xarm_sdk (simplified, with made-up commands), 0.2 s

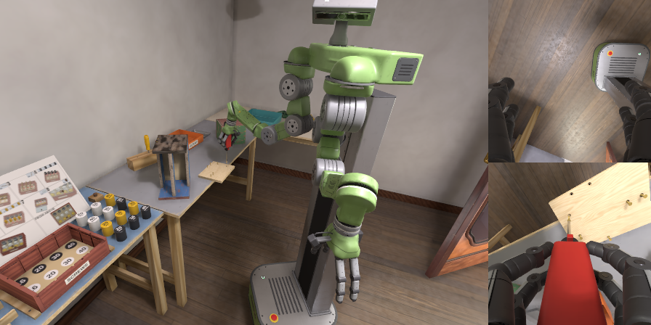R 338 -574 978, 13 -19 -97, 83 56 -1, 34, tips 19 -24 145, 18 27 146, -18 24 145, -18 -25 145. L 173 473 1066, 0 0 -100, 0 -100 0, 126, tips 18 74 147, 18 -74 147, -18 -74 147, -18 74 147. Base. Camera 509 874 1620, -17 -87 -47, -98 17 5
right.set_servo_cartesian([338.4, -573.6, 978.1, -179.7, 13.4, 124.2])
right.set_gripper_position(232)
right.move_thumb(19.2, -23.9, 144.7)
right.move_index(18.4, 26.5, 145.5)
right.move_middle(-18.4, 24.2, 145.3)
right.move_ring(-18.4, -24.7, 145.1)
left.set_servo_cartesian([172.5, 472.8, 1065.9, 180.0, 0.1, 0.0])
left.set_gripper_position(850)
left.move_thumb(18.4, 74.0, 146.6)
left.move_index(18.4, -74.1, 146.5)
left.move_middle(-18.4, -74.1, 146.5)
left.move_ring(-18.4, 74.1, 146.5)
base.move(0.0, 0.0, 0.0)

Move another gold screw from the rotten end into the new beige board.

right.set_servo_cartesian([338.5, -573.2, 970.3, -179.7, 13.4, 124.3])
right.set_gripper_position(132)
right.move_thumb(18.3, 13.2, 124.6)
right.move_index(18.4, -26.3, 111.3)
right.move_middle(-18.4, -27.8, 110.7)
right.move_ring(-18.4, 26.8, 111.3)
left.set_servo_cartesian([172.6, 472.9, 1065.9, 180.0, 0.2, 0.0])
base.move(0.1, -0.2, 0.0)
